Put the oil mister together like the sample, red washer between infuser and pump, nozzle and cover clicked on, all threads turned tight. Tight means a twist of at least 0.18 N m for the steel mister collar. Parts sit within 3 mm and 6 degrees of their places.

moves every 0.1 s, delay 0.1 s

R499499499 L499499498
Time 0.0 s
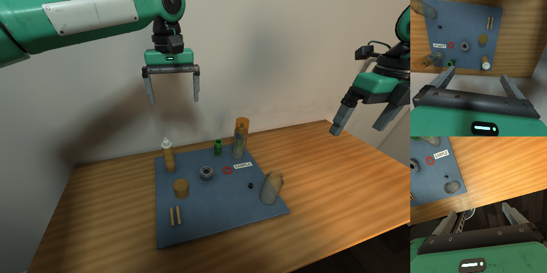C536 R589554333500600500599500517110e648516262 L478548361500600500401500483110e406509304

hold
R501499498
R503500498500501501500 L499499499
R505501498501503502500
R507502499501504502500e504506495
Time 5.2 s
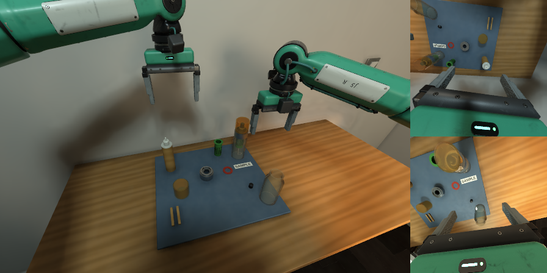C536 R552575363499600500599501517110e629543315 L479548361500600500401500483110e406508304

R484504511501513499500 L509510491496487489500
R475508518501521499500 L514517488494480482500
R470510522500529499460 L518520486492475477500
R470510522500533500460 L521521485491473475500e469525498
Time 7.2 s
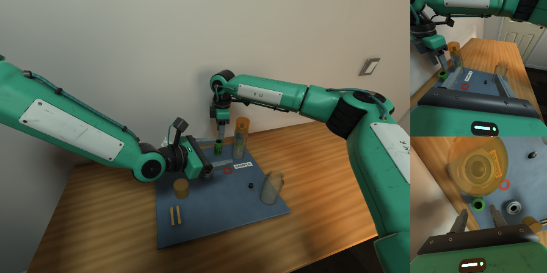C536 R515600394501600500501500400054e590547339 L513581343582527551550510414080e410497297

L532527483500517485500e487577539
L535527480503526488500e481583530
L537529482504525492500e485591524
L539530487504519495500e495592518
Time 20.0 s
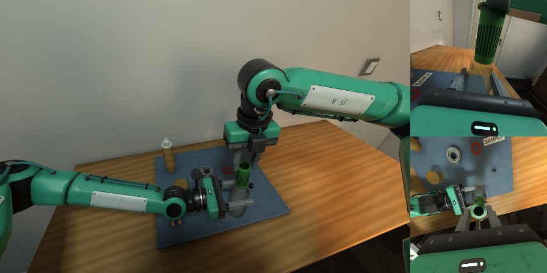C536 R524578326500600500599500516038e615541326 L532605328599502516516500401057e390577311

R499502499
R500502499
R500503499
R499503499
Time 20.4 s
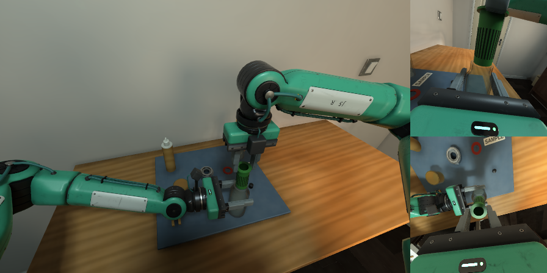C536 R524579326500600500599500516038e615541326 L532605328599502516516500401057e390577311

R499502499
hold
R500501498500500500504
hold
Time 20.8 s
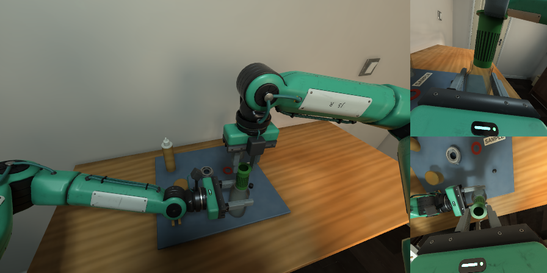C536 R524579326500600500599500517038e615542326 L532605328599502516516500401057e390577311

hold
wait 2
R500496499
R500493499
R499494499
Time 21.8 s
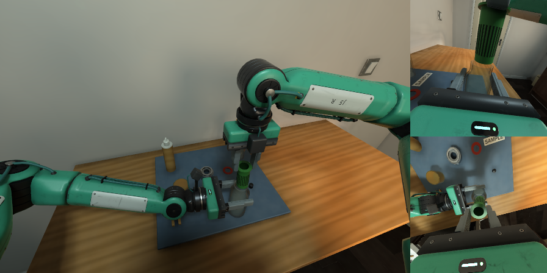C536 R524578326500600500599500517037e615541326 L532605328599502516516500401057e390577311

R499503500
hold
hold
hold
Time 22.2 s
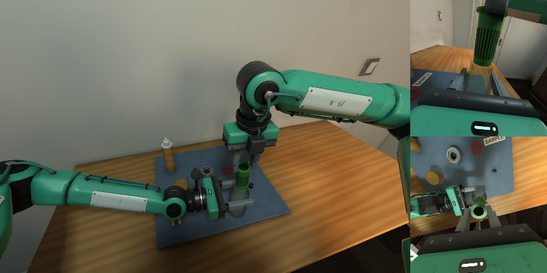C536 R524579326500600500599500516037e615542326 L532605328599502516516500401057e390577311

R498499499
R498499498
hold
R499500499
R499502499
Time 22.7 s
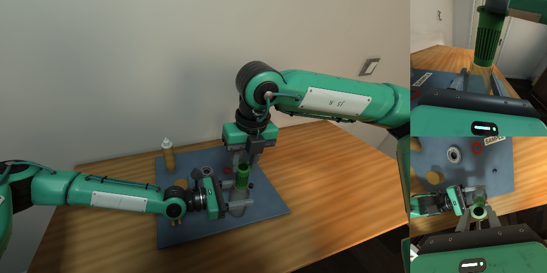C536 R524579326500600500599500516037e614542326 L532605328599502516516500401057e390577311

R499503499
hold
hold
hold
R500507499
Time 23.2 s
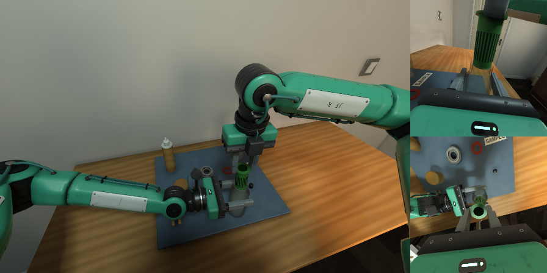C536 R524580326500600500599500516037e614542327 L532605328599502516516500401057e390577311

R501516499e504506499
R502523499
R502525499
R502523499
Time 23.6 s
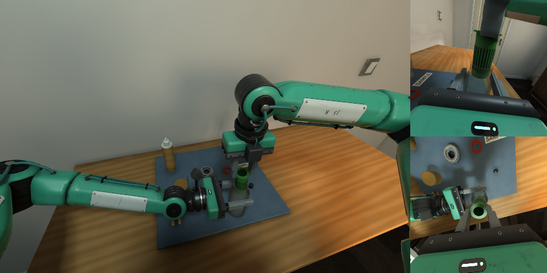C536 R524584327500600500599500516037e616544326 L532605328599502516516500401057e390576311

R502519499
R501513499
R501508499
R500503499
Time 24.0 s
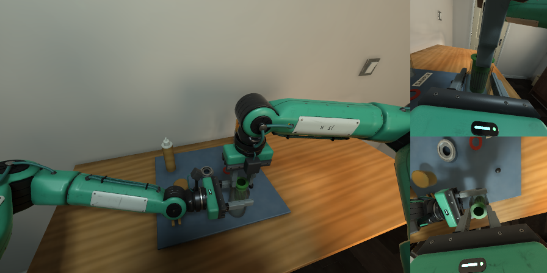C536 R525595327500600500599500516037e617549326 L532605328599502516516500401057e390576311

R500501499
hold
hold
R500500499500500499515
hold
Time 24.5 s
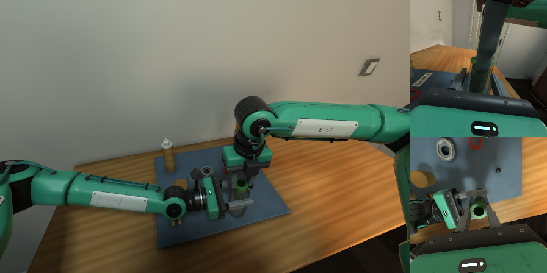C536 R525596327500600500599500516037e617550326 L532605328599502516516500401057e390577311

hold
hold
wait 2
R500489500
R499480504500501501500
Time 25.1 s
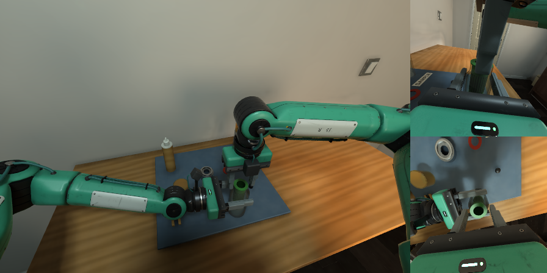C536 R525596327501600500599499516052e617550327 L532605328599502516516500401057e390576311

R498482515500503501500
R498491526500505500500
R498504537500507500500e496501503
R498516543501509500500
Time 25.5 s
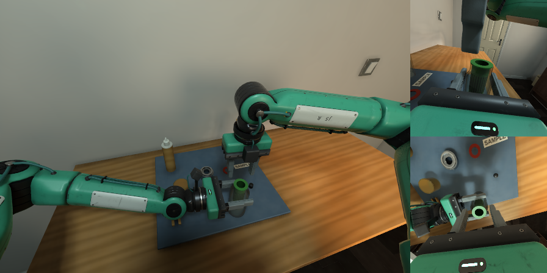C536 R524590331500600500599500513052e616548327 L532605328599502516516500401057e390577311

R499524544501509499500
R498529543501510500500
R498533541501510500500
R498536538501510500500
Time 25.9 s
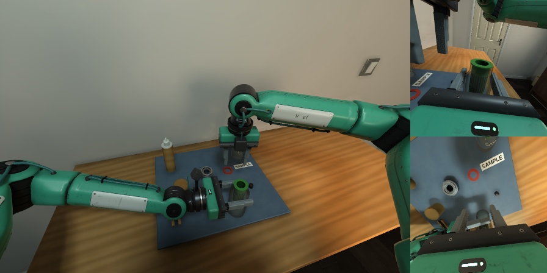C536 R524597350500600499600500500052e613552329 L532605328599502516516500401057e390577311

R498538533501509500500
R499539526501508500500
R499533516501506500500
R499524507e496509502
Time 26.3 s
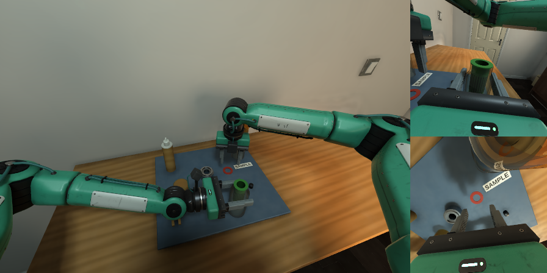C536 R523615367500600499599500485052e609560332 L532605328599502516516500401057e390577311

R500512502501501500500
hold
hold
hold
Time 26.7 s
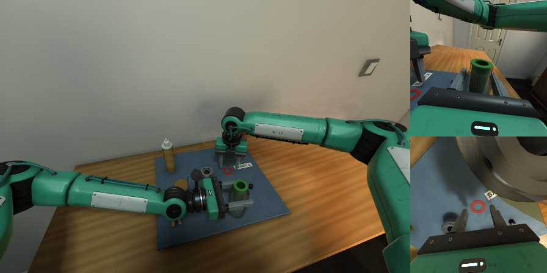C536 R523623369500600500598500482052e608563332 L532606328599502516516500401057e390577310

R499505498
R498511497
R498512498
R499510498
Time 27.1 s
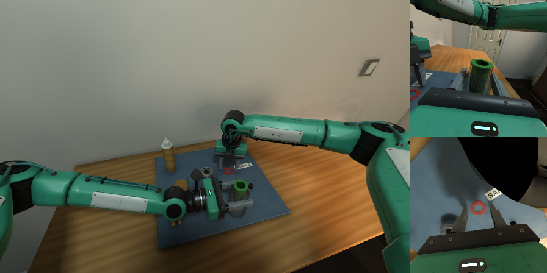C536 R523626369500600500598500482052e608564332 L532606328599502516516500401057e390577311

R500508498
R500505499
R500502500
hold
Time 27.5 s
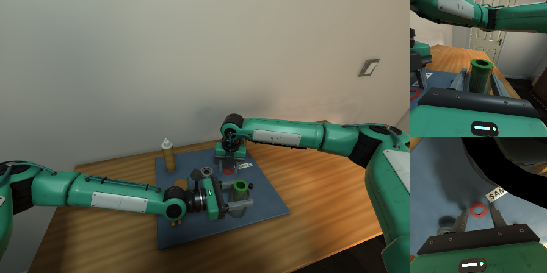C536 R523629369500600500598500482052e608566332 L532606328599502516516501401057e390577311

hold
R500500500
R500499500500500499481
hold
R500499499
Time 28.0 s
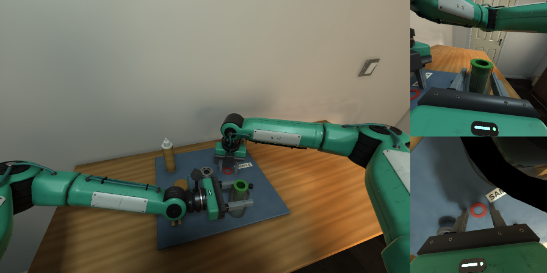C536 R523629369500600500598500482041e608566332 L532606328599502516516500401057e390577311

hold
R500497499
R500489499500500500492
R499478498500499500500
R499465493500496500500
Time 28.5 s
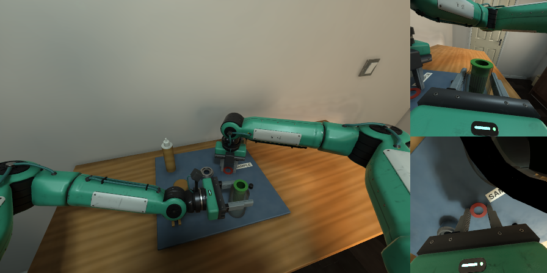C536 R523627369500600500598500482039e608565332 L532606328599502516516500401057e390577310

R500457487500494500500
R501454479500493500500
R501456473500493500500e505478496
R501459468500492500500
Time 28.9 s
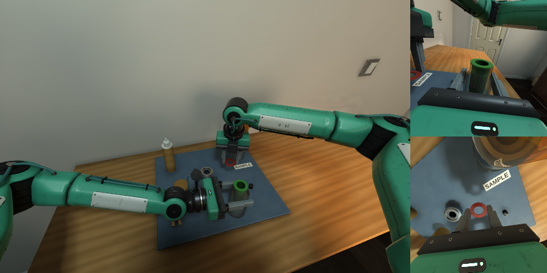C536 R523610364500600501599500490039e610558331 L532606328599502516516500401057e390577310

R501462463499491500500
R501466460499491500500
R501470457499491500500
R501476455499492500500
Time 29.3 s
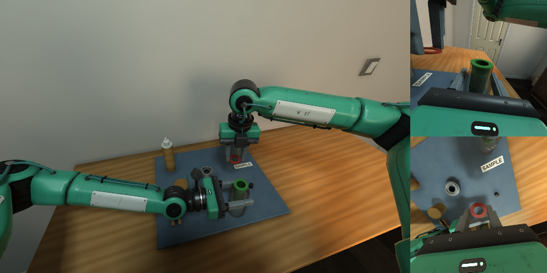C536 R524593349500600501600500503039e614549328 L532605328599502516516500401057e390576311

R502482454499493499500
R502495461499494499500e503494497
R501507470500496500500
R500515482499498500500
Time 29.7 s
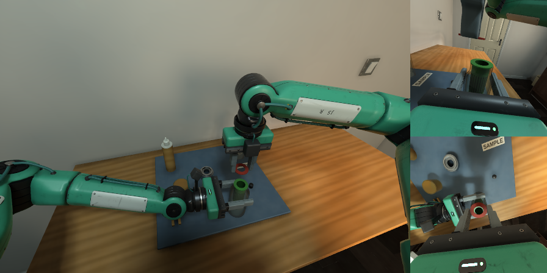C536 R525586331500600501599500514039e616545326 L532605328599502516516500401057e390576311

R499517492499498500500
R499511497
hold
hold
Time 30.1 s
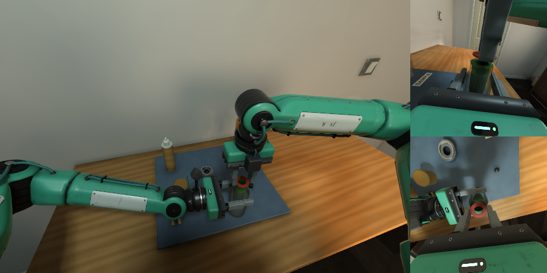C536 R525592326500600500599500517039e617548326 L532605328599502516516500401057e390576311

hold
R499502500
R499504500
R500504500
R500504499
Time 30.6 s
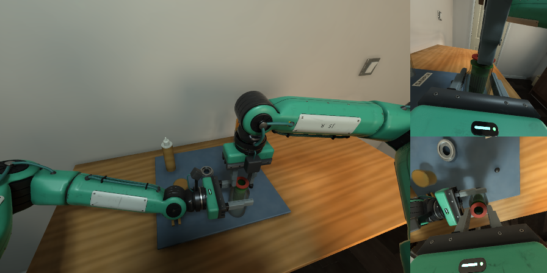C536 R525593326500600500599500517039e617549326 L532605328599502516516500401057e390576311

R499503499
R499502499
hold
hold
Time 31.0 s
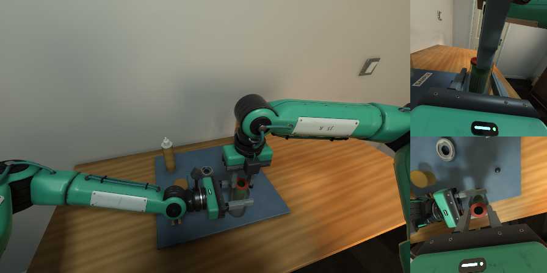C536 R525595326500600500599500517039e617549326 L532605328599502516516500401057e390576311

hold
R500499499500500500512
hold
hold
hold
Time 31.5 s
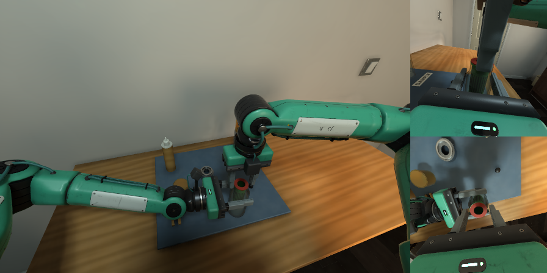C536 R525595326500600500599500517051e617550326 L532605328599502516516500401057e390576311

R499494499
R498484501501501500500
R492476508
R484472519e483485509
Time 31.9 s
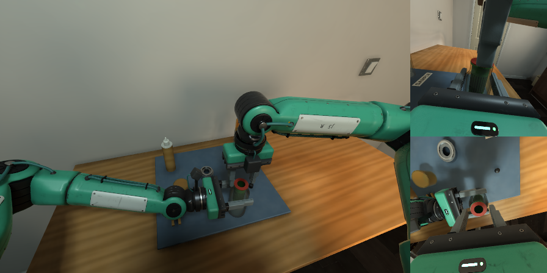C536 R525592327500600500599500516051e616548326 L532605328599502516516500401057e390576311

R476473528e475484513
R470477533
R466482534500500500483
R463485534
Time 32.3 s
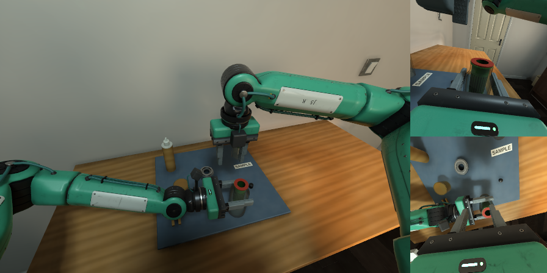C536 R517582336500600500599500516051e606542332 L532605328599502516516500401057e390577311

R461487533
R460490531
R458492530e456492511
R457494529
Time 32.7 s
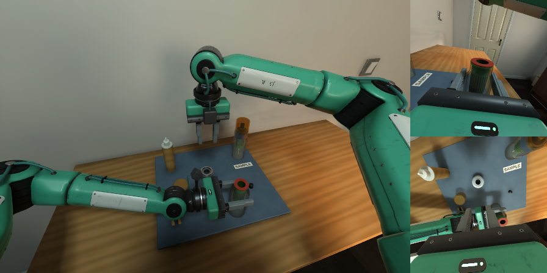C536 R499575353500600499599500516034e588539338 L532605328599501516516500401057e390577311

R456496527502500500500
R455499525
R455504522
R457510519
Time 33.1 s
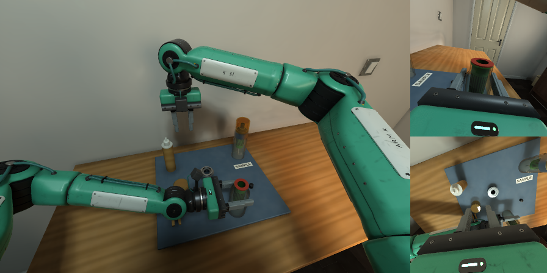C536 R480574365500600500599500516034e568537342 L532605328599501516516500401057e390577311

R466515513
R480518507
R491515503
hold
